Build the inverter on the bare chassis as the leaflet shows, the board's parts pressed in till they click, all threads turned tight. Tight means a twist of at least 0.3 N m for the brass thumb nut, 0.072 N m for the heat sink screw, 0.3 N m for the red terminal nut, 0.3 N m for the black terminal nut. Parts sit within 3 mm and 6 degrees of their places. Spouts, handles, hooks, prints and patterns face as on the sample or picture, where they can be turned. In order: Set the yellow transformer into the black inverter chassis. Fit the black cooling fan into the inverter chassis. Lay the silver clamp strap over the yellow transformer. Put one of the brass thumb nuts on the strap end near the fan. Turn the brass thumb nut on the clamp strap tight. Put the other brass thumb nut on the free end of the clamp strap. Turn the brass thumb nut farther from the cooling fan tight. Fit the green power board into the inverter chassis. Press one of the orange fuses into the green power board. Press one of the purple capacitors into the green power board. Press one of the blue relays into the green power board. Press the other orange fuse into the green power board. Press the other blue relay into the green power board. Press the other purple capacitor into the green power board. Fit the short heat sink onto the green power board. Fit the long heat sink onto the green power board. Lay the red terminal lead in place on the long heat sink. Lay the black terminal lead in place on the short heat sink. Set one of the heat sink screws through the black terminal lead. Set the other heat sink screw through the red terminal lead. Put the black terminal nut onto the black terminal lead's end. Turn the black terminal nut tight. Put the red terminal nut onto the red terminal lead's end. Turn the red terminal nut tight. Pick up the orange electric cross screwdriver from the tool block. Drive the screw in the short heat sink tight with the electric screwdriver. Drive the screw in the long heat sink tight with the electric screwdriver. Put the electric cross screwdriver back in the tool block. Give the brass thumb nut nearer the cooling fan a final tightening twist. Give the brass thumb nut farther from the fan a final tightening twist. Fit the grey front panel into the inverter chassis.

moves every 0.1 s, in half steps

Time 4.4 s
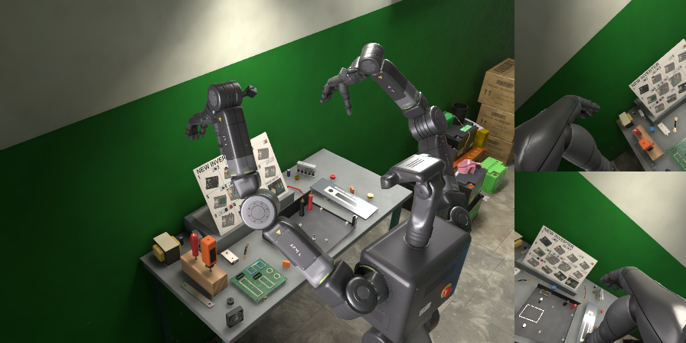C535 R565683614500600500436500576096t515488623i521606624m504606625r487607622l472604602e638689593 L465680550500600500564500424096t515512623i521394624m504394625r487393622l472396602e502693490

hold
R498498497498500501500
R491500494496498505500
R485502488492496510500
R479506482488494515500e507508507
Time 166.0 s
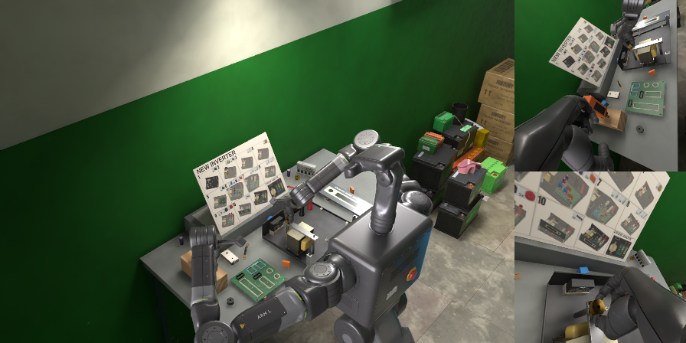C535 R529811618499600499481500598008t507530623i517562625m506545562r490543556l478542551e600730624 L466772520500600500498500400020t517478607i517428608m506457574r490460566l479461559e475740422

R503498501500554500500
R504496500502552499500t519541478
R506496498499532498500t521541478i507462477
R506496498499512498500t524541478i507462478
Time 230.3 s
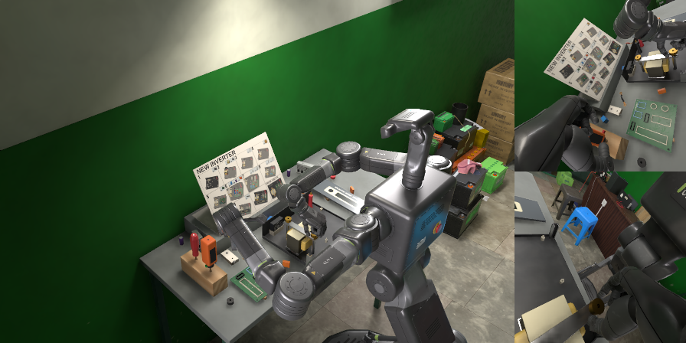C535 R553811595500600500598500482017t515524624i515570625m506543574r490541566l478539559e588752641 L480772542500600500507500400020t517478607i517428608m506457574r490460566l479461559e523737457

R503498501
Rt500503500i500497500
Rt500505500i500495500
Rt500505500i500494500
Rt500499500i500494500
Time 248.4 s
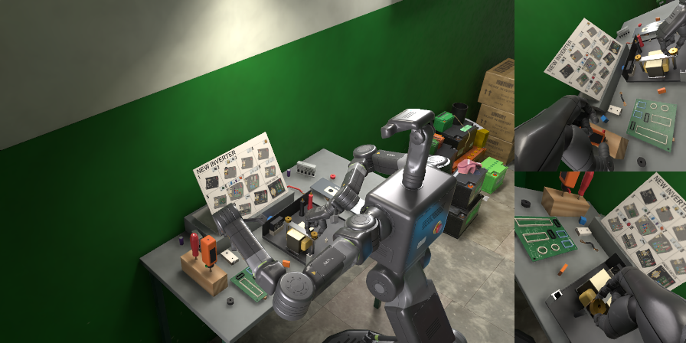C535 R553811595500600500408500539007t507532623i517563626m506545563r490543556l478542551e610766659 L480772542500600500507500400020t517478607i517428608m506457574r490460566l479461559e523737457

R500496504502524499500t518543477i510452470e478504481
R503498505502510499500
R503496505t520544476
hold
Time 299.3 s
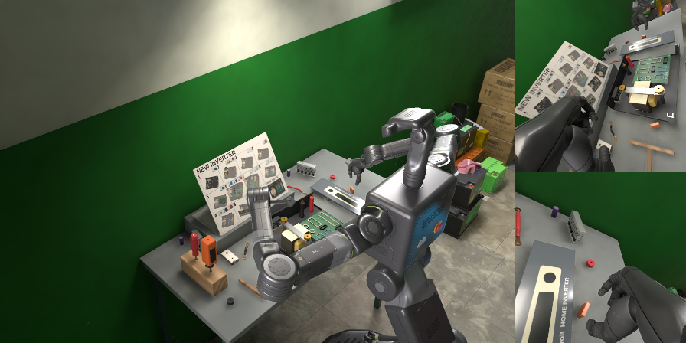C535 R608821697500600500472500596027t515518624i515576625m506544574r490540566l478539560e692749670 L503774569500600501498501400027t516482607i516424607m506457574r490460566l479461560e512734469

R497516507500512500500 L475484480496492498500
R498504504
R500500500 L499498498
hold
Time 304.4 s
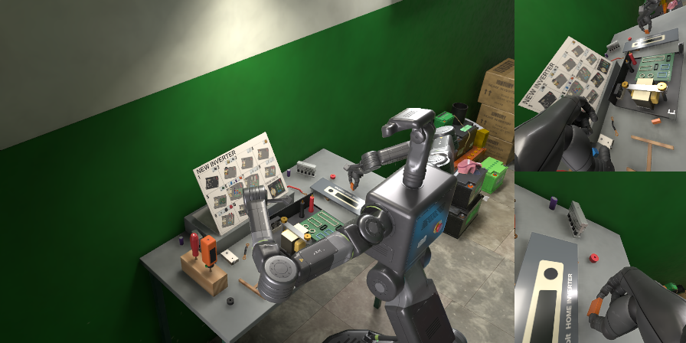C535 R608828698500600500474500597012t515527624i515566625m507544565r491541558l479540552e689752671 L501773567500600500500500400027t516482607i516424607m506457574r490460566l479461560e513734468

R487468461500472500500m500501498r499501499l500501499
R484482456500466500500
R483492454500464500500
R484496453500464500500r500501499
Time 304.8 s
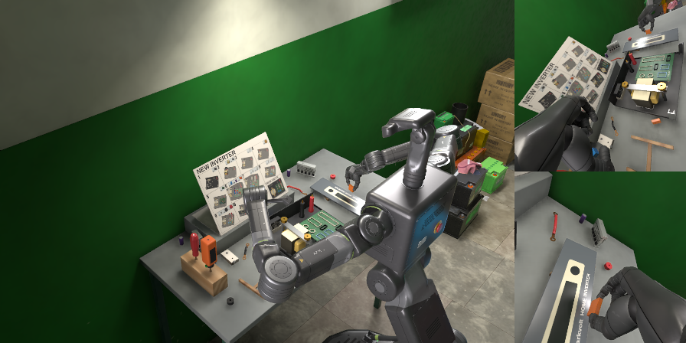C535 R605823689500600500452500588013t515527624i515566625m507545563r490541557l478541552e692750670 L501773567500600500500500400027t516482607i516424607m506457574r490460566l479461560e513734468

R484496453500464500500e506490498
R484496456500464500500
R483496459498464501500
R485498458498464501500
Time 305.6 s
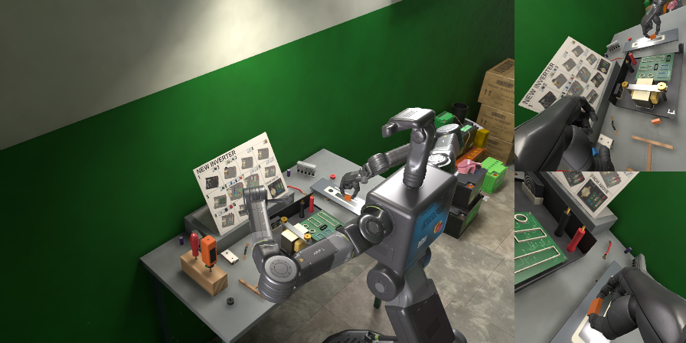C535 R598822669500600501412500548013t515527624i515566625m507545563r490542556l478541551e693748670 L501773567500600500500500400027t516482607i516424607m506457574r490460566l479461560e513734468

R487496461498464501500
R486498459497462499500
R486498459499462498500
R484496460500464500500
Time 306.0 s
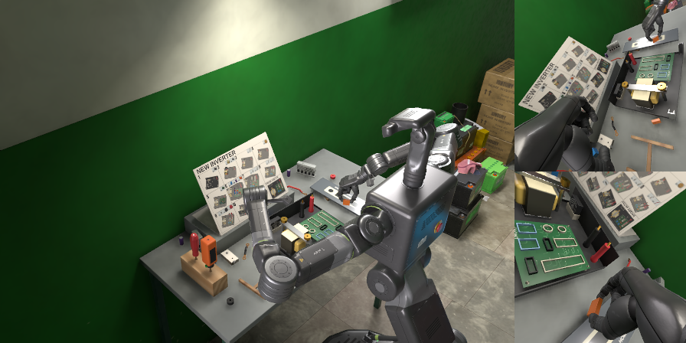C535 R595822660501600500402501521013t515527624i515566625m507545563r490542556l478541551e692748671 L501773567500600500500500400027t516482607i516424607m506457574r490460566l479461560e513734468

R486496459500464500500
R487496461500464500500e480490510
R485496462498464501500
R486496459498464501500
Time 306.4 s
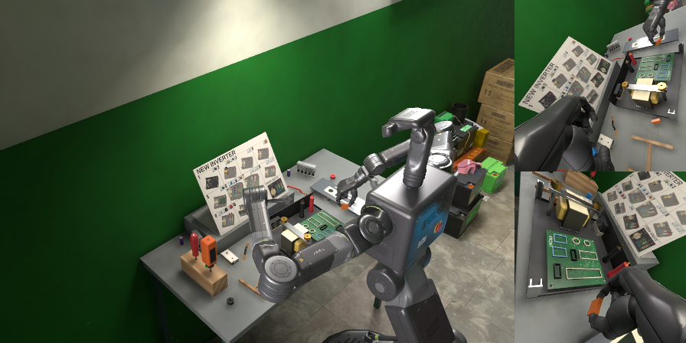C535 R591821652500600500400500494013t515527624i515566625m507545563r490542556l478541551e687747673 L501773567500600500500500400027t516482607i516424607m506457574r490460566l479461560e513734468

R485496458500464500500
R486496459500464500500
R485496458500464500500
R485496458500464500500
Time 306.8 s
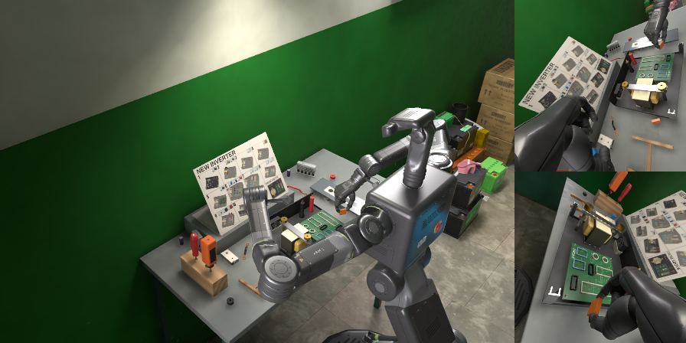C535 R588820642500600501405500468013t515527624i515566625m507545563r490542556l478541551e681747675 L501773567500600500500500400027t516482607i516424607m506457574r490460566l479461560e513734468

R485496455499464498500
R485496455497464499500
R485496455498464501500
R484496456500466500500
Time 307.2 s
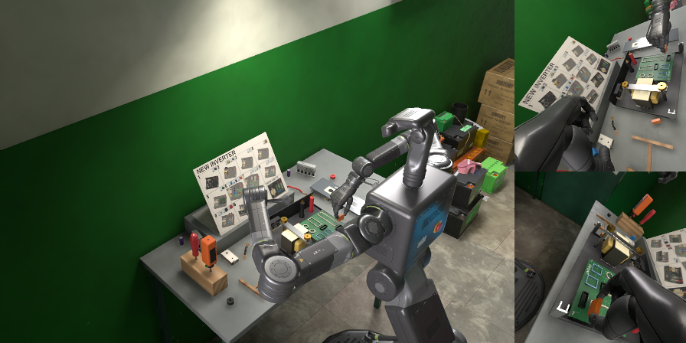C535 R585820632500600500417500444013t515527624i515566625m507545563r490542556l478541551e672746677 L501773567500600500500500400027t516482607i516424607m506457574r490460566l479461560e513734468

R487504465500474500500
R493518478500484500500e469506503
R498522489e482506502
R501512497
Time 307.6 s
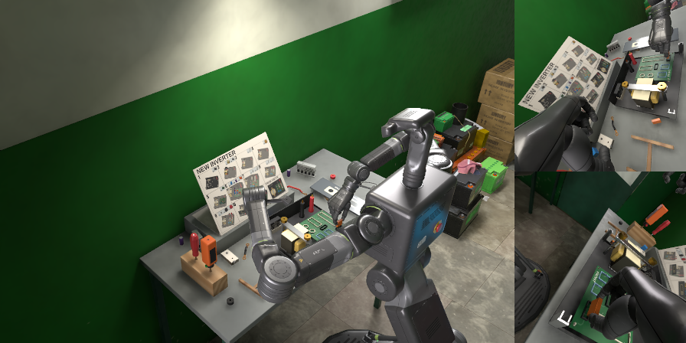C535 R583823628501600500423501436013t515527624i515566625m507545563r490542556l478541551e664748678 L501773567500600500500500400027t516482607i516424607m506457574r490460566l479461560e513734468

hold
L503498501
hold
R501500502498498501500
R504502502496498505500
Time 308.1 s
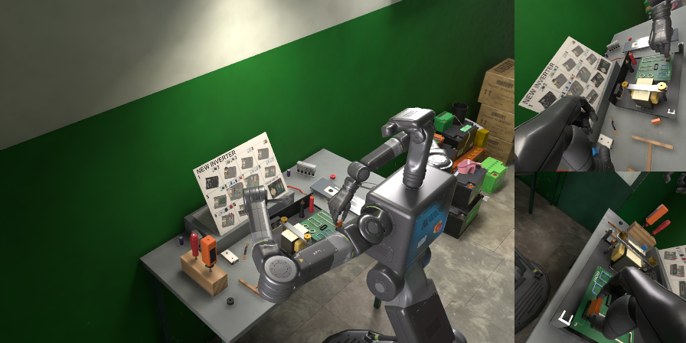C535 R583823628500600500424500435013t515527624i515566625m507545563r490542556l478541551e664748678 L501773567500600500500500400027t516482607i516424607m506457574r490460566l479461560e513734468

R504506502496498505500
R504508502
R503510501
R502510499
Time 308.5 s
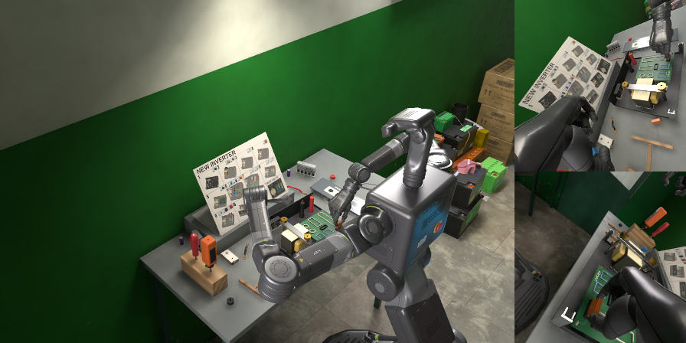C535 R583825628498600498424497435013t515527624i515566625m507545563r490542556l478541551e666749678 L501773567500600500500500400027t516482607i516424607m506457574r490460566l479461560e513734468

R500512500
R501498502
hold
R500496500
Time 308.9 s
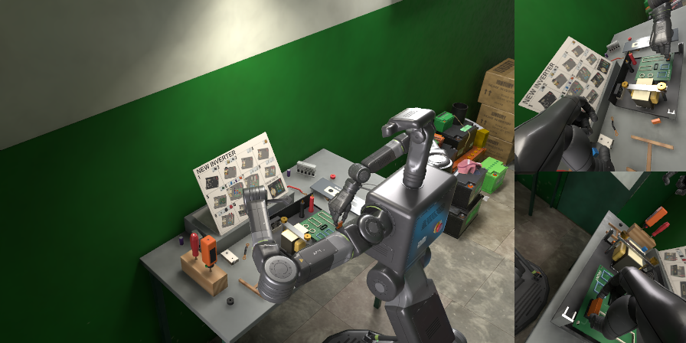C535 R583826628498600498424498435013t515527624i515565625m507545563r490542556l478541551e666749678 L501773567500600500500500400027t516482607i516424607m506457574r490460566l479461560e513734468

hold
hold
hold
R503502501502500499500t503524492i504479492r500501500
R503506501504500500500t504537484i506466484m500500501
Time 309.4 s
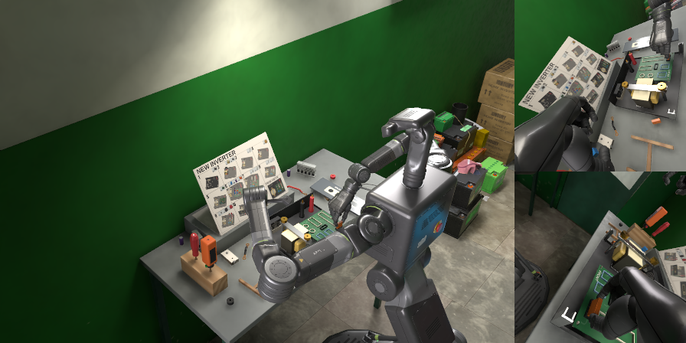C535 R583826628499600499424498435013t515527624i516565625m507545563r490542556l478541551e666749678 L501773567500600500500500400027t516482607i516424607m506457574r490460566l479461560e513734468

R503506501t506543478i508461478
Rt506544478i507460478
Rm500500499
Ri508459478
R501504502
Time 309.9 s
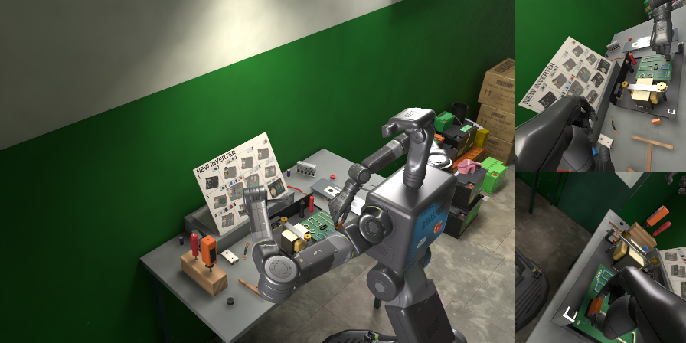C535 R583826628498600500424499435011t515529624i515566625m507545563r490543556l478541551e665749678 L501773567500600500500500400027t516482607i516424607m506457574r490460566l479461560e513734468

R501508502
R503512501
hold
hold
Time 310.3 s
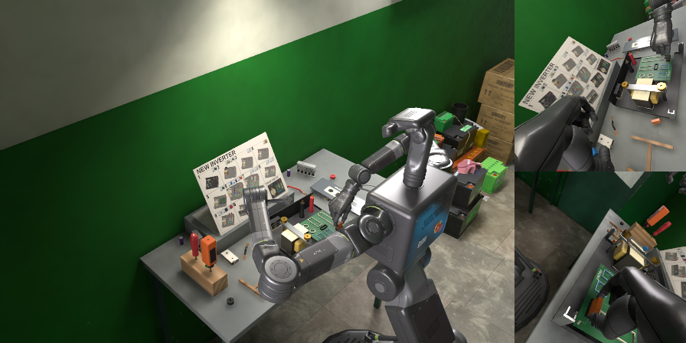C535 R583826628498600500424499435011t515529624i515566625m507545563r490543556l478541551e665750678 L501773567500600500500500400027t516482607i516424607m506457574r490460566l479461560e513734468

hold
R501514502
R503518501
hold
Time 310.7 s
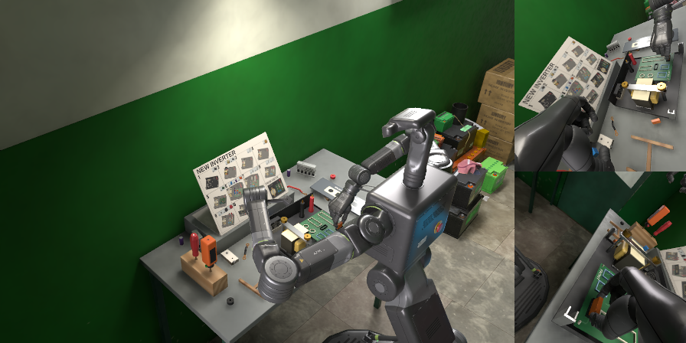C535 R583828628498600500424499435011t515529624i515566625m507545562r490543556l478541551e665750678 L501773567500600500500500400027t516482607i516424607m506457574r490460566l479461560e513734468

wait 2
Rt503523492i504477492
R503506501t500499500i500499500
R504504502i500501500
R504502502t500499500i499502500
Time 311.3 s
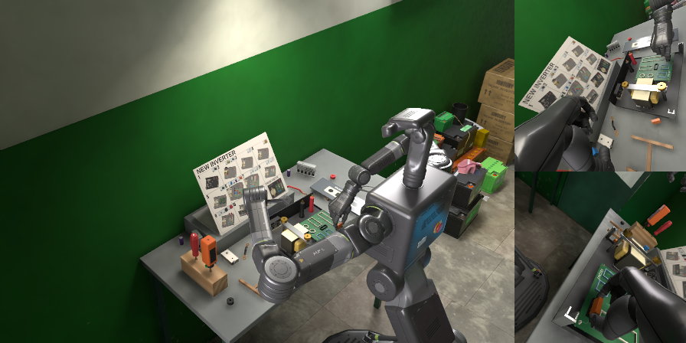C535 R583828628498600500424499435014t515527624i515568625m507545562r490543556l478541551e665750678 L501773567500600500500500400027t516482607i516424607m506457574r490460566l479461560e513734468

Rt500499500i500501500
Rt500498500i500501500
Rt500493500i500505500m500499504r500499502l500499501
Rt501494500i500507500m500499506r500497504l501497503
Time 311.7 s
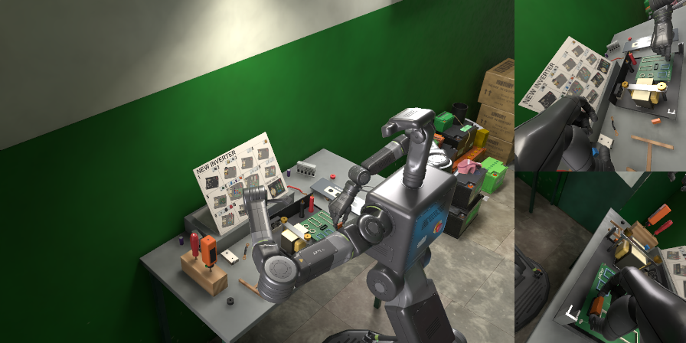C535 R584828628499600500424499435018t514524624i515570625m507544563r490543557l478541552e665750678 L501773567500600500500500400027t516482607i516424607m506457574r490460566l479461560e513734468

R500496500i500505500m500500507r500498506l501498505
R500476500t500499500i500500501m500500506r500499504
R500452500i500497500m499500505r500500503l500500503
R501424502m499500504r500500502
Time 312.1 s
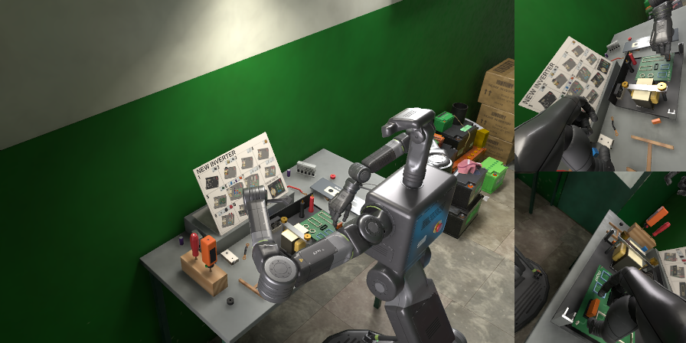C535 R584825628498600500424499435024t515520624i515575626m507544571r490540562l479539556e666748678 L501773567500600500500500400027t516482607i516424607m506457574r490460566l479461560e513734468

R502406506i500499500r500500502l500500502
R492408524503504501500r500500502e514452500
R478422547506510501500r500500502l501500502
R465458572508516502500
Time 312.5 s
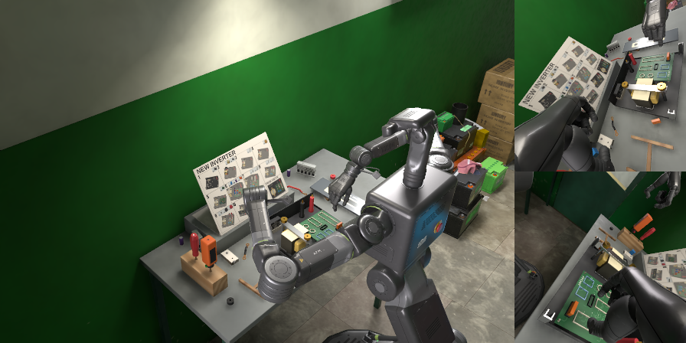C535 R582806632498600502423499436023t515520624i515573626m506544574r490540565l478539558e670739678 L501773567500600500500500400027t516482607i516424607m506457574r490460566l479461560e513734468

R457492589511520502500r500500501l500500501
R456512595514522503500
R454518596515522505500e481500503
R454518596513522506500e478502502
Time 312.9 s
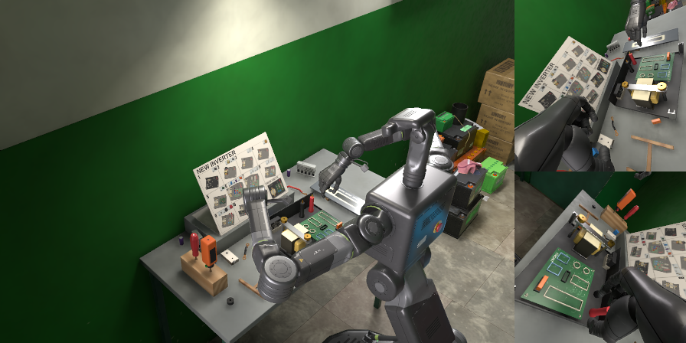C535 R572805654497599512413503450023t515520624i515573626m506544574r490540566l478539560e667739678 L501773567500600500500500400027t516482607i516424607m506457574r490460566l479461560e513734468

R456516595513520506500e473500503
R455518593515520505500
R456518595515522505500
R456514595513522506500
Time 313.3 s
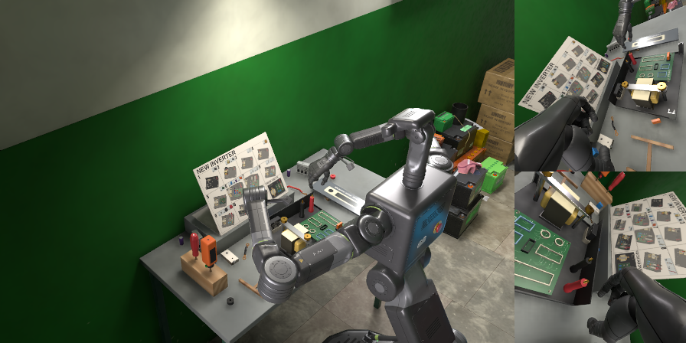C535 R562809674496597522406504465023t515520624i515573626m506544574r490540566l478539560e660740679 L501773567500600500500500400027t516482607i516424607m506457574r490460566l479461560e513734468

R456516595513522506500
R453518594515522505500
R453518594515522505500e446508497
R453516594515522505500
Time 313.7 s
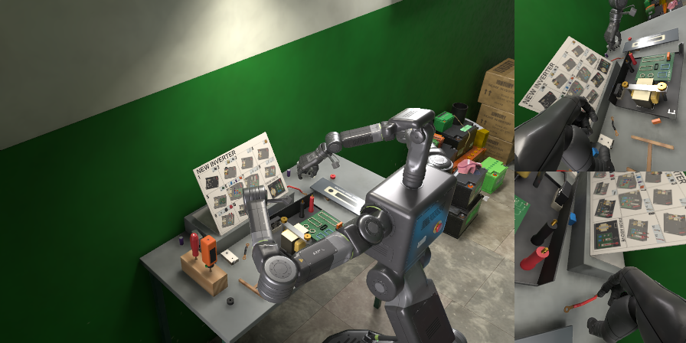C535 R552813695498595532402504481023t515520624i515573626m506544574r490540566l478539560e650743679 L501773567500600500500500400027t516482607i516424607m506457574r490460566l479461560e513734468

R455516593515522505500
R456518595513522506500
R454516596513520506500
R458516586515518505500
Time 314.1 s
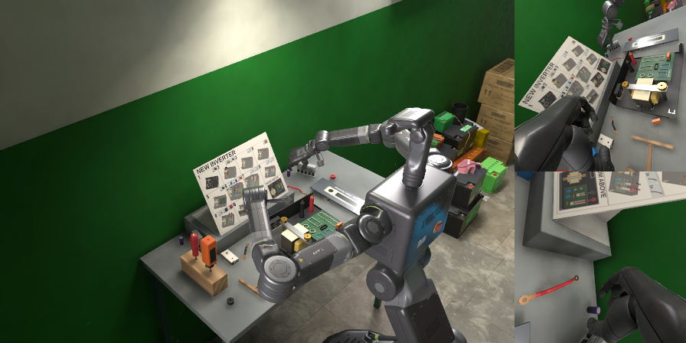C535 R542817716501592540400502497023t515520624i515573626m506544574r490540566l478539560e636748676 L501773567500600500500500400027t516482607i516424607m506457574r490460566l479461560e513734468

R461514577512518504500
R471514559509514503500
R481514541507510503500
R491510520
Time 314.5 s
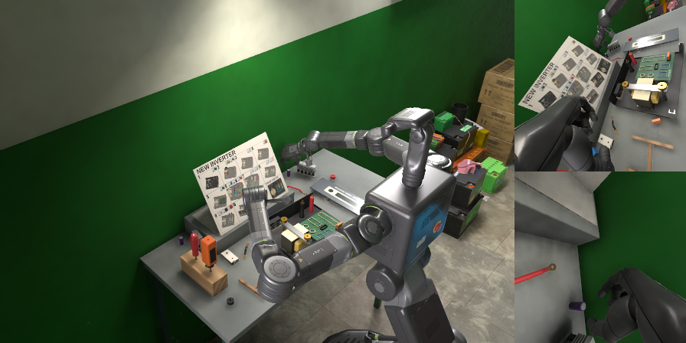C535 R536820729504589545400501507023t515520624i515573626m506544574r490540566l478539560e622754670 L501773567501600500500500400027t516482607i516424607m506457574r490460566l479461560e513734468

R499502506
hold
hold
hold
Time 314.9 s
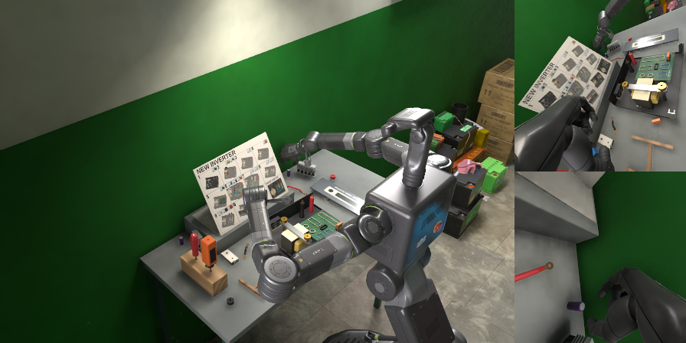C535 R535821731504589546400500509023t515520624i515573626m506544574r490540566l478539560e621755670 L501773567501600500500500400027t516482607i516424607m506457574r490460566l479461560e513734468

hold
hold
R503498498
hold
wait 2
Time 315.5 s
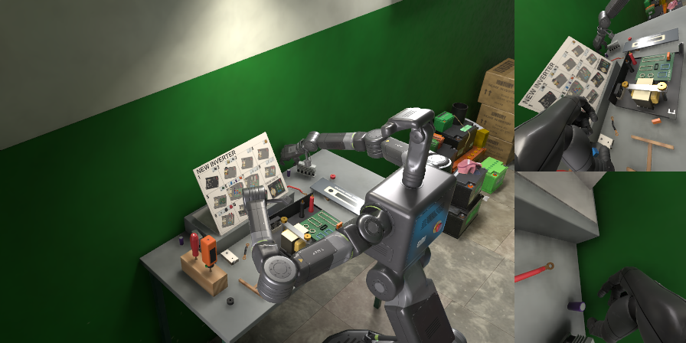C535 R535821730504589546400500508023t515520624i515573626m506544574r490540566l478539560e621755670 L501773567501600500500500400027t516482607i516424607m506457574r490460566l479461560e513734468

R504506502i500498499
R505516504t501510499i501489498m500500499r500500499l501500499
R505520504t500501501i499497500m500500501r500500501l501500500
R502518503503500501500t501507499i501493499m501500500r500500499
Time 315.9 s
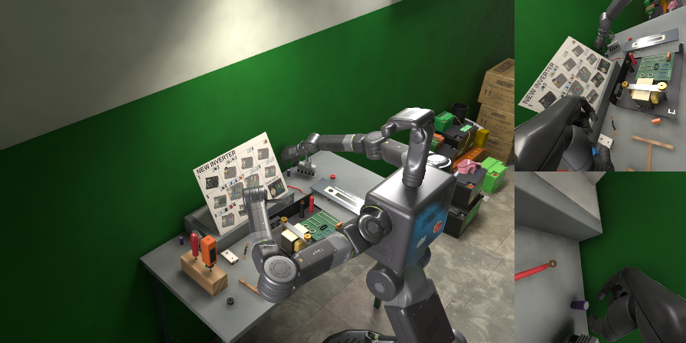C535 R536824731504589546400500509015t515525624i516567625m506544573r490540566l479539559e620757669 L501773567501600500500500400027t516482607i516424607m506457574r490460566l479461560e513734468

R502518499t499498501i499503501m500500501r500500501
R502518499t500499500
R503518501
R503520501
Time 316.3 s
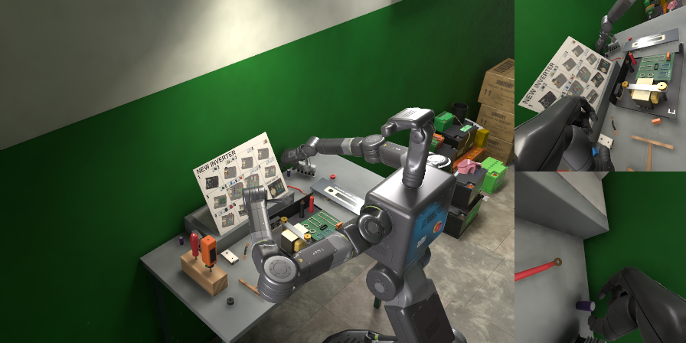C535 R535828731504588547400500509017t515524624i515569626m506544574r490540566l479539560e619760667 L501773567501600500500500400027t516482607i516424607m506457574r490460566l479461560e513734468

R502520499
R502516499
R503510501
hold
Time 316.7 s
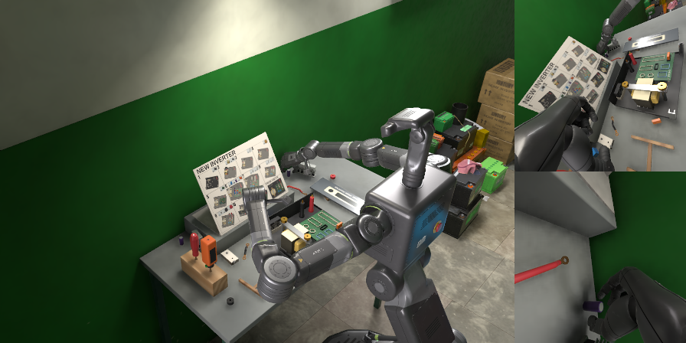C535 R535832731504588547400500509018t515524624i515570626m506544574r490540566l479539560e616763665 L501773567501600500500500400027t516482607i516424607m506457574r490460566l479461560e513734468

hold
hold
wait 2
R504496500
hold
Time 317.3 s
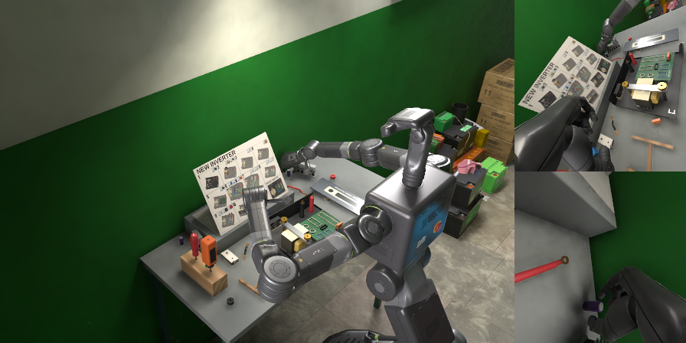C535 R536832731504588547400500509018t515524624i515570626m506544574r490540566l479539560e617763665 L501773567501600500500500400027t516482607i516424607m506457574r490460566l479461560e513734468

hold
hold
Rt500505500i500494500
hold
Ri500494500
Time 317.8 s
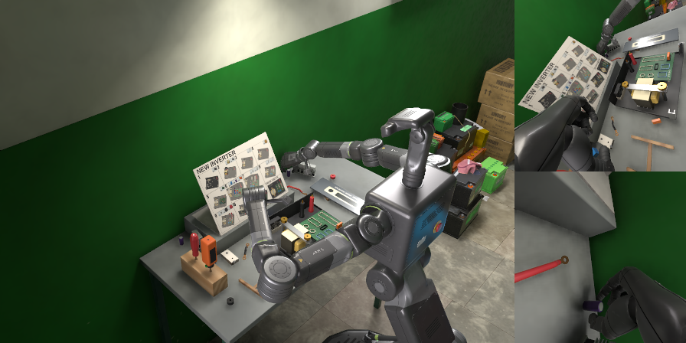C535 R536832731504588547400500509012t515528624i515565626m506544574r490540566l479539560e617763665 L501773567501600500500500400027t516482607i516424607m506457574r490460566l479461560e513734468

Rt500504500i501493500
Ri501494500
Rt500504500i501493499
Rt500502500
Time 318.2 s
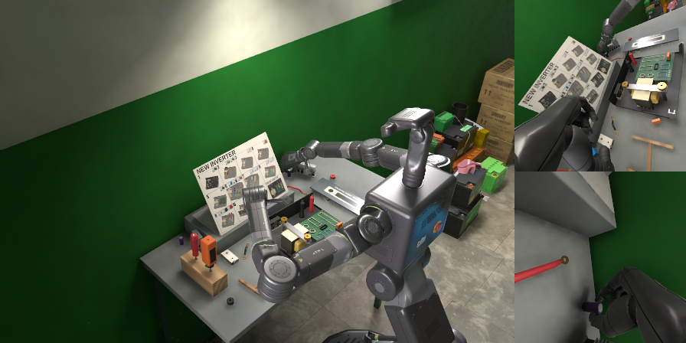C535 R536832731504588547400500509007t515530625i516560626m506544574r490540566l479539560e617763665 L501773567501600500500500400027t516482607i516424607m506457574r490460566l479461560e513734468

Rt501510497i501489496m500500498r500500498l500501498
Rt502518494i503483493m500500497r500500497l500500497
Rt502520493i503481492m500500497
Rt502520493i503481492m500500497r500500497l501500497
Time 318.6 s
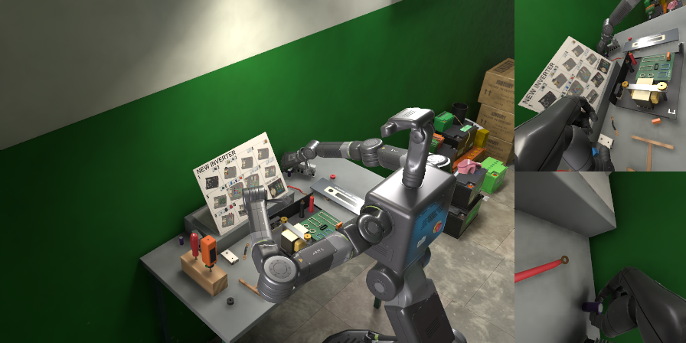C535 R536832731504588547400500509005t515531624i516558625m506544571r490540564l479539557e617763665 L501773567501600500500500400027t516482607i516424607m506457574r490460566l479461560e513734468

Rm500500497r500500497
Rm500500497l501501498
Rm500500497r500500497l500500498
hold
R503484501m500500497r500500497l500500498
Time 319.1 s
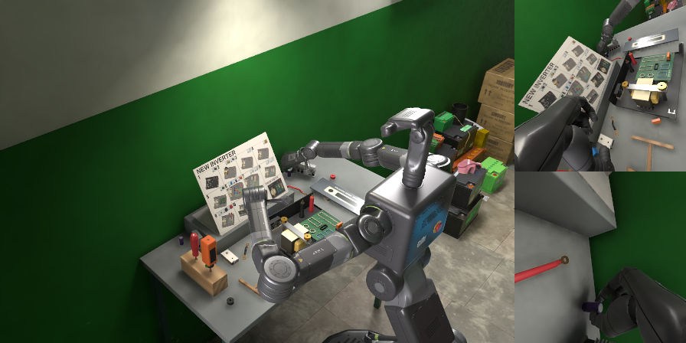C535 R536832731504588547400500508005t515531624i516558625m506544568r491540560l479540554e617763665 L501773567501600500500500400027t516482607i516424607m506457574r490460566l479461560e513734468

R503460501e515466519
R507438488m500500497r499501498l500501498
R516428469
R525436443m500501497l500501499
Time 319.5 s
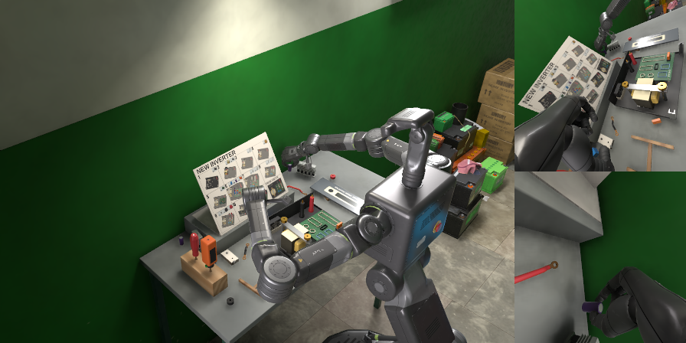C535 R536821729504588548400500508005t515531624i516558625m506544565r490541557l479540552e624752672 L501773567501600500500500400027t516482607i516424607m506457574r490460566l479461560e513734468

R534456416r500501499l500501499
R537474398
R537478391
R534476393r500502499l500501500
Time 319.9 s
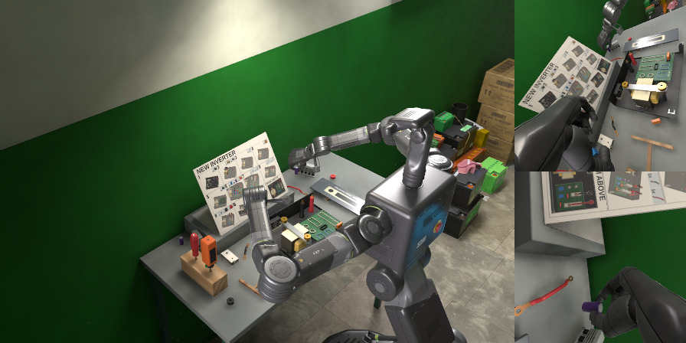C535 R543815712504588548400500508005t515531624i516558625m506545563r490541556l478541551e639743677 L501773567501600500500500400027t516482607i516424607m506457574r490460566l479461560e513734468

R530476391
R527476390e519486504
R524474389e511486502
R521472392499498498500
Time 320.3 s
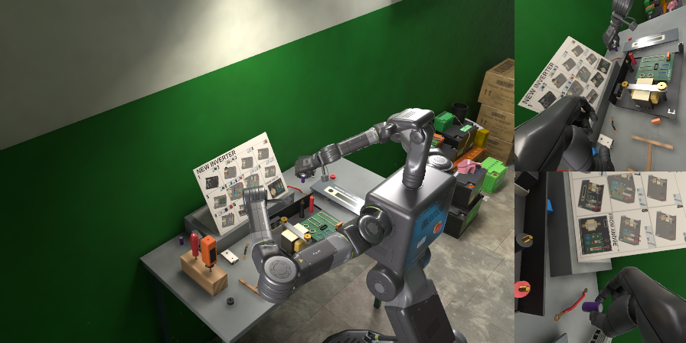C535 R549809685503588548400499508005t515531624i516558625m506545562r490543556l478542551e645741678 L501773567501600500500500400027t516482607i516424607m506457574r490460566l479461560e513735468

R518472391
R517474389
R514472392e465490494
R509470392e450488489
